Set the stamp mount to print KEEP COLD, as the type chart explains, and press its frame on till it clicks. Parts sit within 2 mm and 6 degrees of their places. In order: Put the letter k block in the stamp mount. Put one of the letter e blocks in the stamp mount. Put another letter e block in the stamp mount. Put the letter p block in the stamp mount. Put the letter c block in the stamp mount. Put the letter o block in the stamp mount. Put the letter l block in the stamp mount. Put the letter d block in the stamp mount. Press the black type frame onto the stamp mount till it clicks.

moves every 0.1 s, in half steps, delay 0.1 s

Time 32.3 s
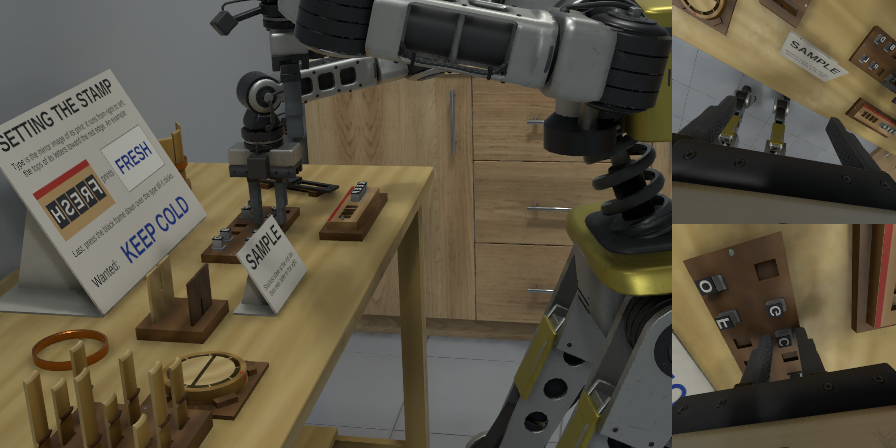C520 R466660686500600500597500475030e534597710 L483598610500600500495500600110e501551540

hold
hold
R500496500
R500480500500500500495
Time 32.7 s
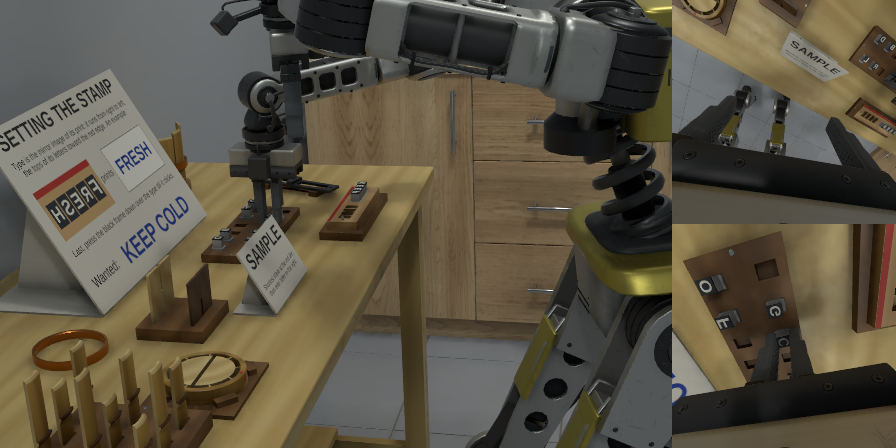C520 R466660686500600500597500475015e534597710 L483598610500600500495500600110e501551540

R502460500
R519444503
R538440509
R563460515
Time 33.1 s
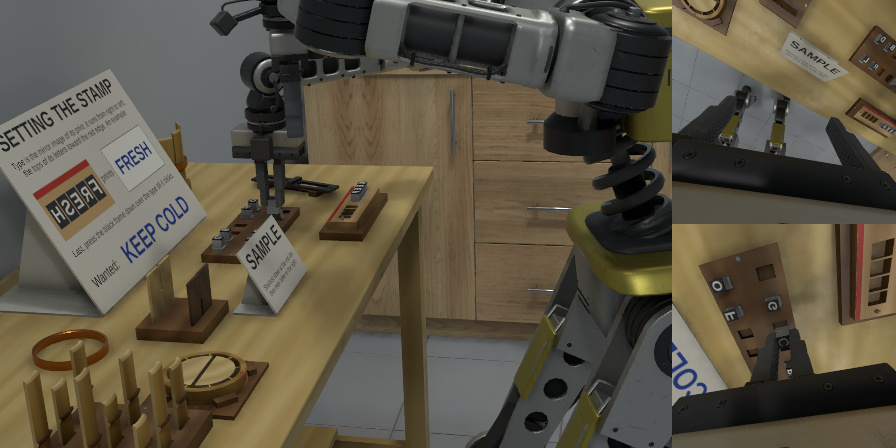C520 R469650686499600500597501475015e535594713 L483598610500600500495500600110e501551540

R581484516500498498500
R589496517
R590502519
R584510520
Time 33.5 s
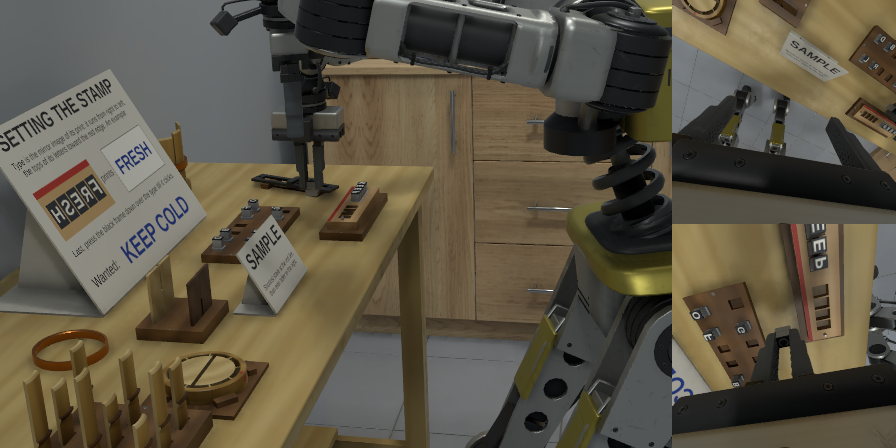C520 R489647691499600500597501476015e553580723 L483598610500600500495500600110e501551540

R573520518
R546528513
R522530509
R507520505
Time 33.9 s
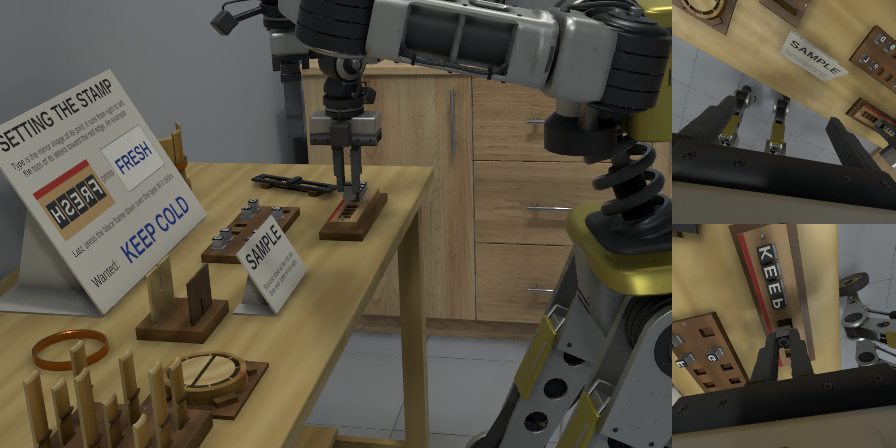C520 R500652694500600500597500476015e560571725 L483598610500600500495500600110e501551540

hold
hold
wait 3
R498500500
hold
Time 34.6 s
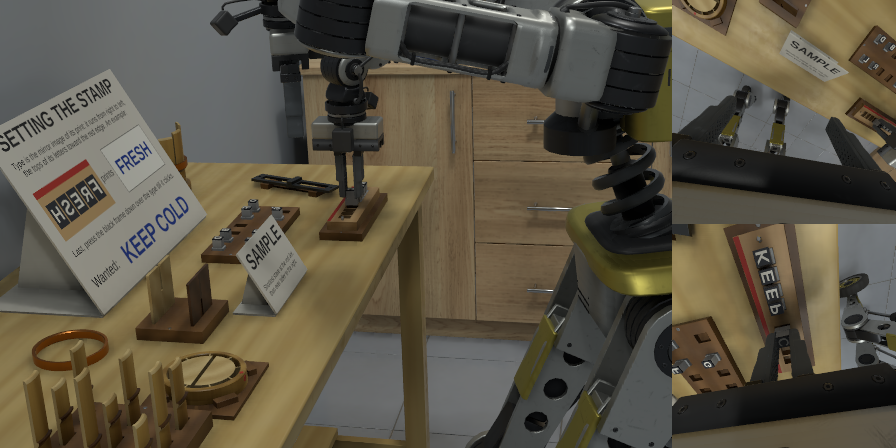C520 R500653694500600500597500476015e560571725 L483598610500600500495500600110e501551540

hold
hold
R500504498
R500508498
R500512500
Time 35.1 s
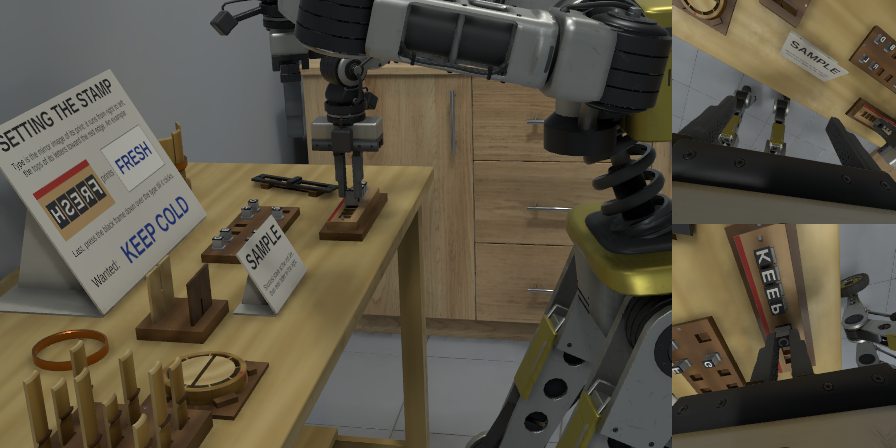C520 R500654694500600500597500476015e560572725 L483598610500600500495500600110e501551540

R500514500
R500516500
R500516500
hold
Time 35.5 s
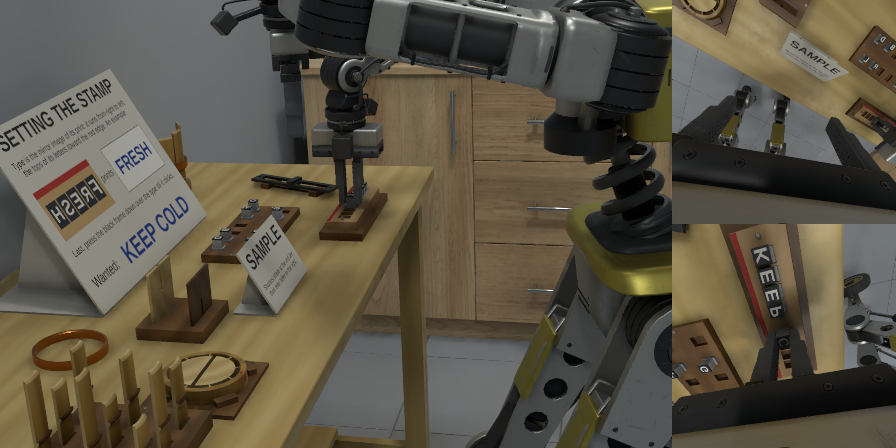C520 R500656694500600500597500476015e559573725 L483598610500600500495500600110e501551540

R500502500
hold
hold
R500500500500500500515
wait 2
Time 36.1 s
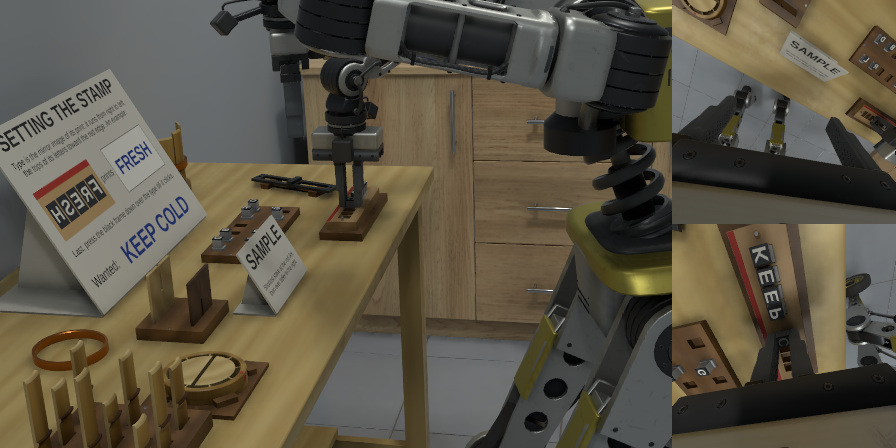C520 R500657694500600500597500476030e559574725 L483598610500600500495500600110e501551540

hold
R498488500
R498468500
R479458507
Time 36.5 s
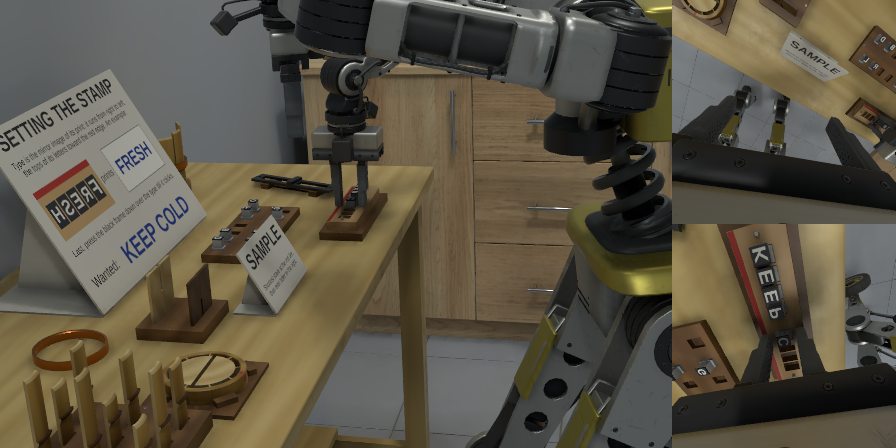C520 R500656694500600500597500476030e559573725 L483598610500600500495500600110e501551540

R444466516
R419480524
R409492525
R405498528e433554473
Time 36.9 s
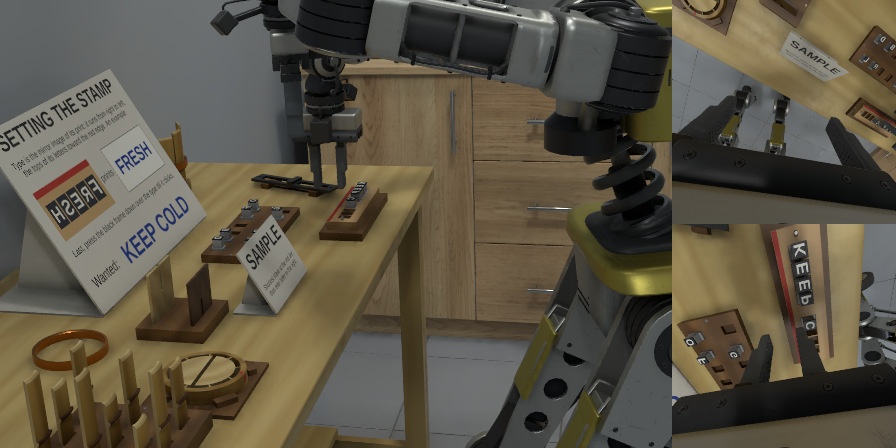C520 R486649698500600500597500476030e551582722 L483598610500600500495500600110e501551540

R405500528
R407502528
R411510527
R429518523
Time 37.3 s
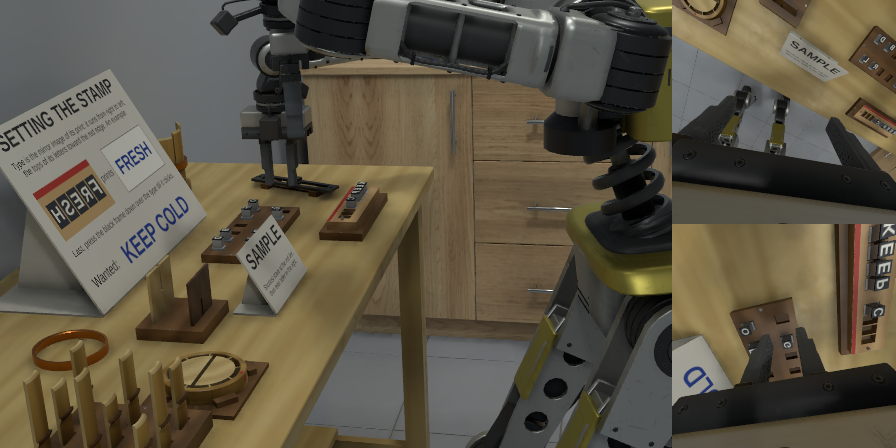C520 R468649703500600499597499476030e539589716 L483598610500600500495500600110e501551540

R456526515502502502500
R479524509
hold
hold
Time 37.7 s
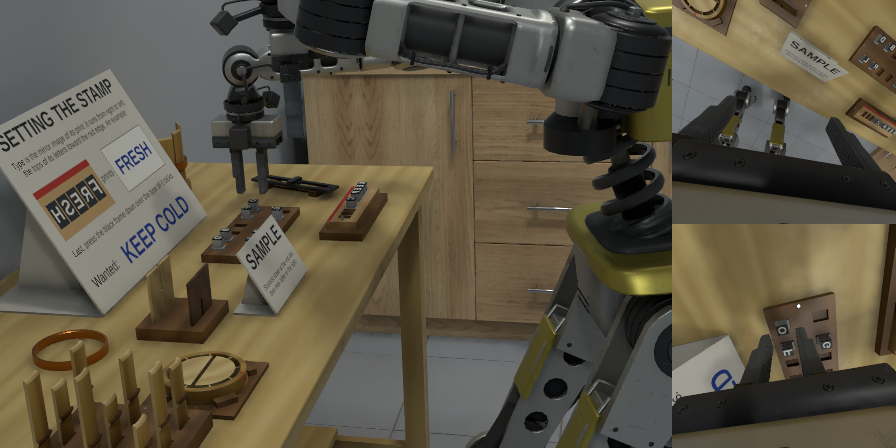C520 R458653706500600500597500475030e529593709 L483598610500600500495500600110e501551540

R500500500
hold
R500510500
R500524502
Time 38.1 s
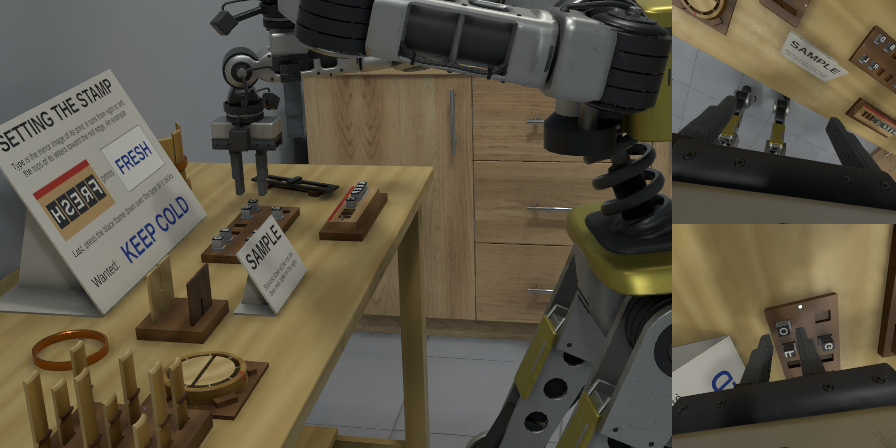C520 R457654706500600500597500475030e530593709 L483598610500600500495500600110e501551540

R500530502
R500526500
R500516498
hold
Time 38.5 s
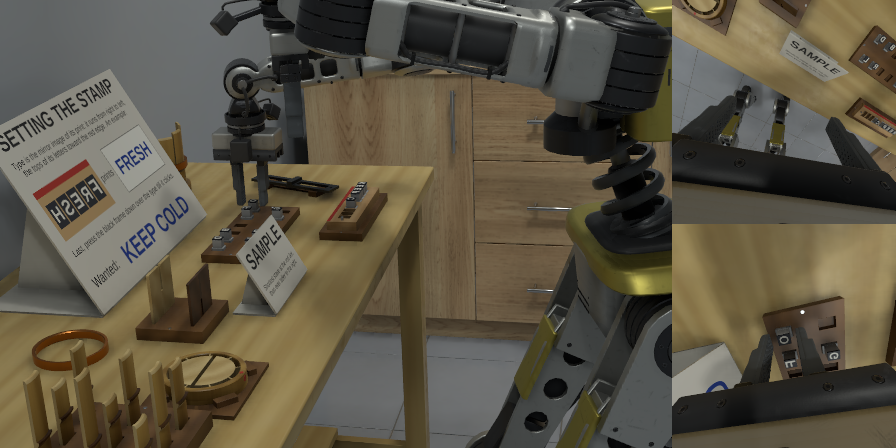C520 R457659707500600500597500475030e529595708 L483598610500600500495500600110e501551540

hold
R500500500500500500480
hold
hold
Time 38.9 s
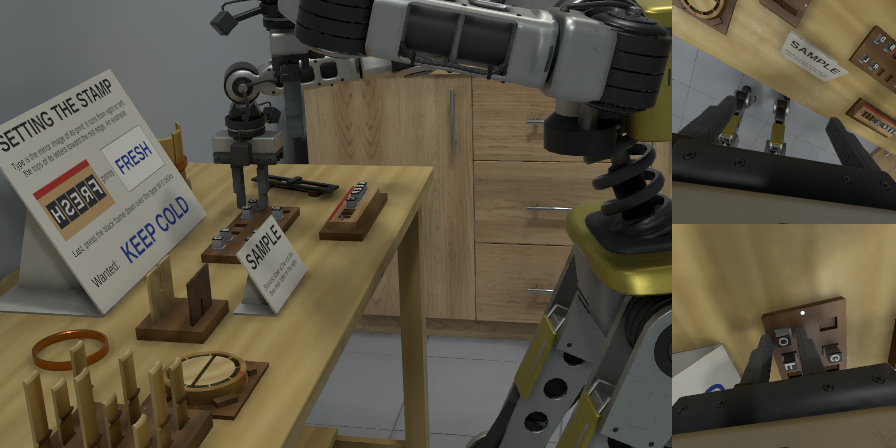C520 R458660706500600500597500475014e529595708 L483598610500600500495500600110e501551540

hold
R500496500
R500474500500500500495
R504450499
R529440488
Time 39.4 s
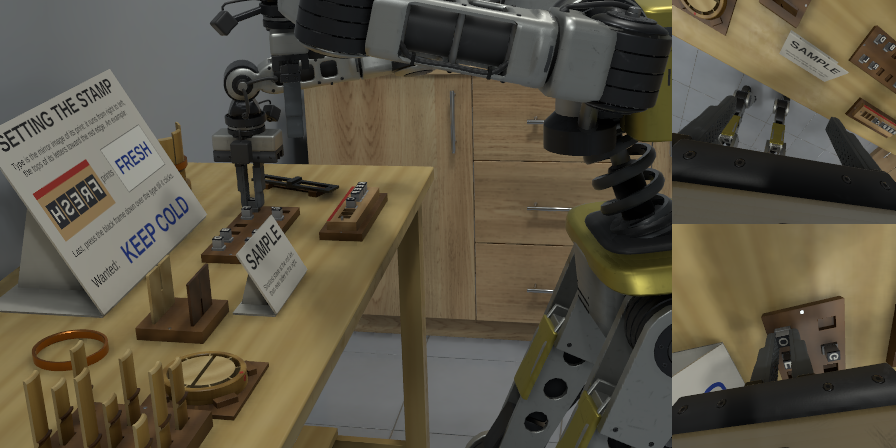C520 R458658706500600500597500475015e529594709 L483598610500600500495500600110e501551540

R557444476
R580466466
R595488460
R601502457
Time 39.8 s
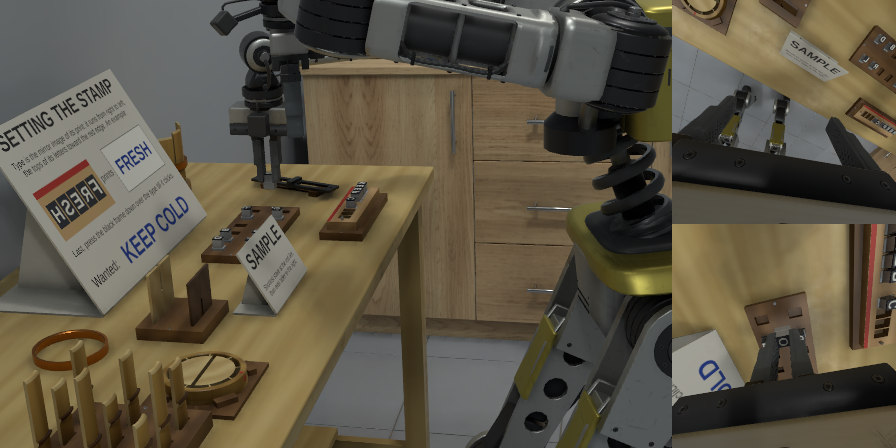C520 R471646701499600501597501475015e544586719 L483598610500600500495500600110e501551540

R601504457
R597508458
R590516463498498498500
R561528477
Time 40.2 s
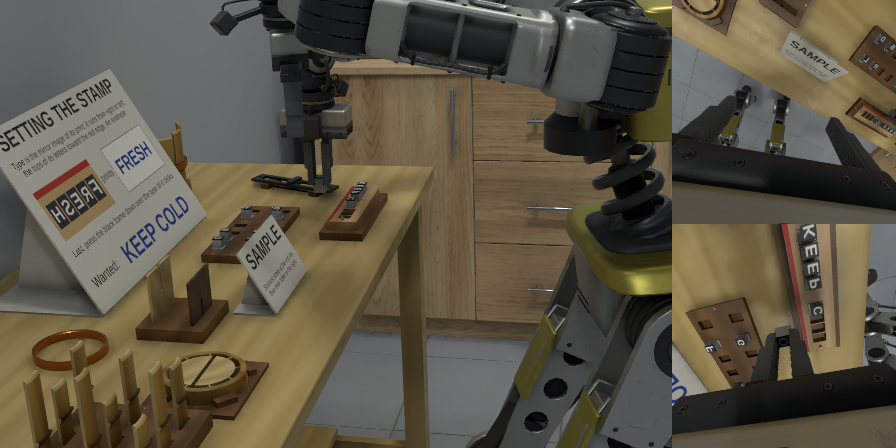C520 R490647693499600501597501475015e554578723 L483598610500600500495500600110e501551540

R531534491
R512526498
hold
hold
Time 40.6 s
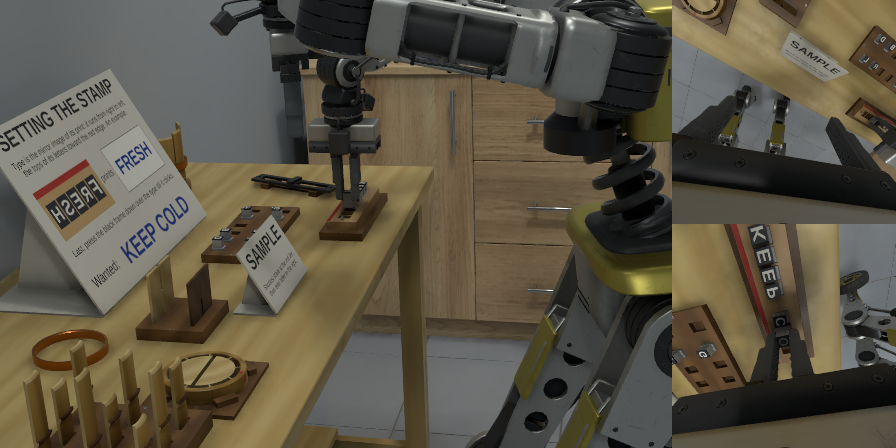C520 R499653690500600500597500476015e558574724 L483598610500600500495500600110e501551540

hold
R500504500
R500508500
R500512500
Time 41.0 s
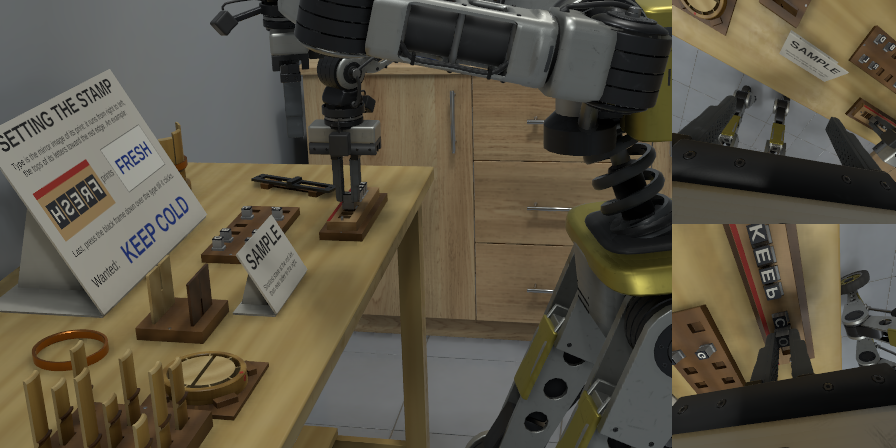C520 R499654690500600500597500476015e558575724 L483598610500600500495500600110e501551540

R500514500
R500516500500502500500
R500516500
hold
